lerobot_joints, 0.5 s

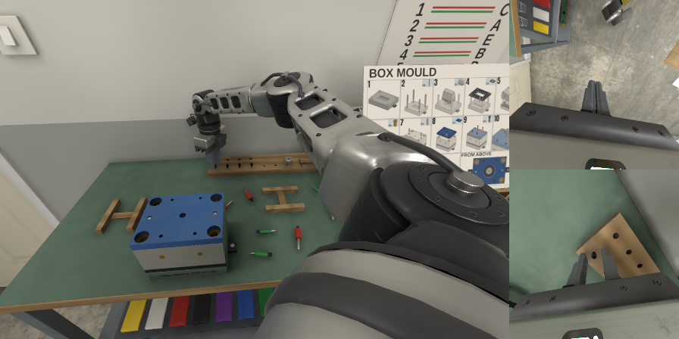R joints 94 48 -116 48 -72 75 -15, 543 -460 41, 0 0 -100, 22 -98 0, 26. L joints 105 67 -81 124 108 -105 105, 336 260 222, 1 0 -100, -71 70 -1, 0. Torso joints 397. Base. Head -54 36. Camera 91 -71 445, 47 -65 -59, -81 -59 0
{"right_j1.pos": 94.2, "right_j2.pos": 47.7, "right_j3.pos": -115.6, "right_j4.pos": 48.4, "right_j5.pos": -72.5, "right_j6.pos": 75.2, "right_j7.pos": -14.7, "right_grip.pos": 24, "left_j1.pos": 105.3, "left_j2.pos": 67.1, "left_j3.pos": -81.4, "left_j4.pos": 123.9, "left_j5.pos": 107.8, "left_j6.pos": -104.9, "left_j7.pos": 105.1, "left_grip.pos": 0, "t1.pos": 396.9, "forward.pos": 0.0, "left.pos": 0.0, "turn_left.pos": 0.0, "pan.pos": -54.0, "tilt.pos": 36.5}

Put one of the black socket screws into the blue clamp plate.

{"right_j1.pos": 95.2, "right_j2.pos": 48.0, "right_j3.pos": -115.6, "right_j4.pos": 49.0, "right_j5.pos": -72.7, "right_j6.pos": 76.1, "right_j7.pos": -14.4, "right_grip.pos": 0, "left_j1.pos": 105.3, "left_j2.pos": 67.1, "left_j3.pos": -81.4, "left_j4.pos": 123.9, "left_j5.pos": 107.8, "left_j6.pos": -104.9, "left_j7.pos": 105.1, "left_grip.pos": 5, "t1.pos": 396.9, "forward.pos": 0.0, "left.pos": 0.0, "turn_left.pos": 0.0, "pan.pos": -54.0, "tilt.pos": 36.5}
